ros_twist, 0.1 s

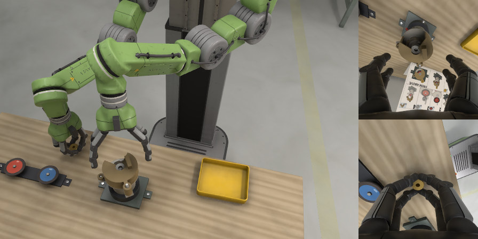R 491 -287 27, 0 0 -100, -91 41 0, 0, tips 19 -6 147, 18 7 147, -18 6 147, -18 -8 146. L 572 -74 191, 34 12 -93, -43 90 -3, 116, tips 18 66 147, 18 -66 147, -18 -66 147, -18 66 147. Base. Camera 941 148 859, -61 -13 -78, -25 97 3

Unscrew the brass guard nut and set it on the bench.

right_twist: {linear: {x: -0.001, y: 0.002, z: -0.027}, angular: {x: 0.00, y: 0.00, z: 0.00}}
right_gripper: {position: 0.000}
right_thumb: {thumb_x: 0.000, thumb_y: 0.000, thumb_z: 0.000}
right_index: {index_x: 0.000, index_y: 0.000, index_z: 0.000}
right_middle: {middle_x: 0.000, middle_y: 0.000, middle_z: 0.000}
right_ring: {ring_x: 0.000, ring_y: 0.000, ring_z: 0.000}
left_twist: {linear: {x: 0.004, y: -0.026, z: 0.000}, angular: {x: 0.08, y: 0.01, z: 0.01}}
left_gripper: {position: 0.116}
left_thumb: {thumb_x: 0.000, thumb_y: 0.000, thumb_z: 0.000}
left_index: {index_x: 0.000, index_y: 0.000, index_z: 0.000}
left_middle: {middle_x: 0.000, middle_y: 0.000, middle_z: 0.000}
left_ring: {ring_x: 0.000, ring_y: 0.000, ring_z: 0.000}
cmd_vel: {linear: {x: 0.000, y: 0.000}, angular: {z: 0.00}}
